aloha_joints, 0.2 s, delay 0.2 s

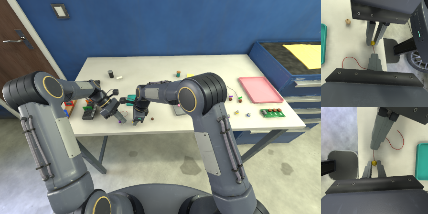R joints -38 60 -8 77 12 45 107, 477 153 20, -4 34 -94, 99 14 0, 15. L joints 10 45 -9 81 18 75 67, 476 211 30, -27 -59 -76, -96 10 26, 0. Torso joints 493. Camera 51 4 653, 64 1 -76, 2 -100 0
[0.173, 0.792, -0.150, 1.416, 0.321, 1.318, 1.171, 0.00, -0.655, 1.055, -0.141, 1.347, 0.208, 0.790, 1.869, 0.14, 0.493]

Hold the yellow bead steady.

[0.067, 0.749, -0.192, 1.506, 0.312, 1.183, 1.328, 0.00, -0.655, 1.055, -0.141, 1.347, 0.208, 0.789, 1.869, 0.08, 0.493]
